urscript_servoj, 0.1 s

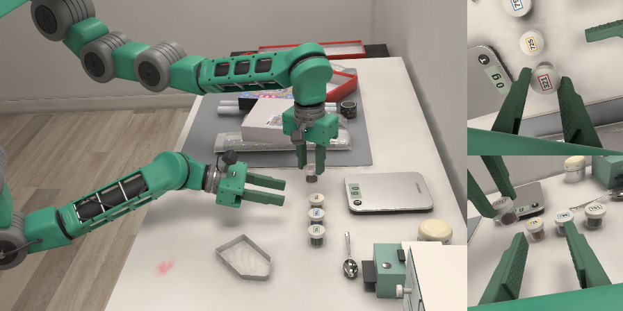R joints -24 -8 -6 119 128 44 29, 549 -91 806, 97 0 -26, 0 -100 0, 46. L joints -24 50 26 26 135 127 -144, 609 -33 826, 0 0 -100, -85 53 0, 34. Torso joints 316. Camera 623 -1021 1474, -16 84 -52, 99 12 -10
servoj([-0.4273, -0.1466, -0.1059, 2.0743, 2.2375, 0.7727, 0.5022]) # right
rq_move(142) # right
servoj([-0.4158, 0.8655, 0.4485, 0.4602, 2.3541, 2.2202, -2.5078]) # left
rq_move(171) # left
set_torso([0.316])

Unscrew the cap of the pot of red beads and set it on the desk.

servoj([-0.4288, -0.1465, -0.1059, 2.0742, 2.2360, 0.7738, 0.5036]) # right
servoj([-0.4819, 0.8440, 0.4649, 0.4799, 2.3378, 2.2449, -2.4400]) # left
rq_move(255) # left
